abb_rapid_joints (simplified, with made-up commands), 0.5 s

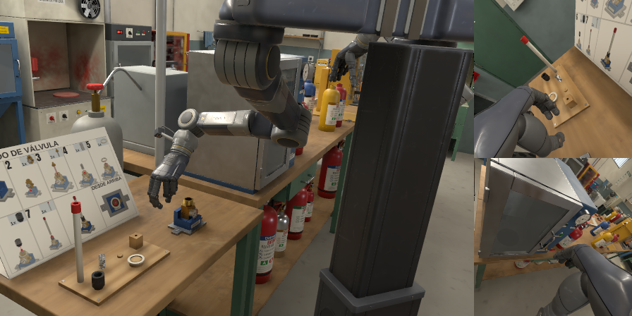R joints 62 78 -51 102 64 -98 25, 499 -320 454, 0 0 -100, 100 0 0, 96, tips 15 -12 123, 21 106 124, 4 106 125, -13 107 122, -28 104 102. L joints -48 55 96 80 -95 -85 99, 385 301 121, -5 1 -100, 66 -75 -4, 29, tips 15 -25 124, 24 -69 126, 6 -69 125, -10 -39 64, -21 -39 58. Torso joints 802. Base. Camera -598 495 596, 88 -36 -32, -36 -93 8
T_ROB_R: MoveAbsJ [62.0,77.6,-50.7,101.7,64.4,-97.7,24.7], v10, fine, tool0;
T_ROB_R: g_MoveTo 96.0;
T_ROB_R: Set_thumb [14.9,-12.0,123.1];
T_ROB_R: Set_index [21.1,105.6,124.2];
T_ROB_R: Set_middle [3.9,106.3,125.3];
T_ROB_R: Set_ring [-12.6,106.7,121.6];
T_ROB_R: Set_little [-28.1,104.4,102.2];
T_ROB_L: MoveAbsJ [-48.5,54.7,96.4,80.0,-94.9,-85.2,99.2], v10, fine, tool0;
T_ROB_L: g_MoveTo 29.1;
T_ROB_L: Set_thumb [14.7,-24.9,123.9];
T_ROB_L: Set_index [23.8,-68.6,125.6];
T_ROB_L: Set_middle [6.0,-69.3,125.2];
T_ROB_L: Set_ring [-9.6,-39.3,64.4];
T_ROB_L: Set_little [-21.3,-38.9,58.4];
Set_torso [802.1];
Set_base [0.0,0.0,0.0];

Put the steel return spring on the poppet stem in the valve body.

T_ROB_R: MoveAbsJ [62.1,77.7,-50.6,101.7,64.5,-97.7,24.6], v10, fine, tool0;
T_ROB_L: MoveAbsJ [-19.4,55.1,97.8,78.1,-92.5,-88.9,109.9], v300, fine, tool0;
T_ROB_L: Set_thumb [14.7,-24.6,123.8];
T_ROB_L: Set_index [23.7,-68.5,125.8];
T_ROB_L: Set_middle [6.0,-69.4,125.1];
T_ROB_L: Set_ring [-9.6,-40.3,65.4];
T_ROB_L: Set_little [-21.3,-38.9,59.7];
Set_torso [801.2];
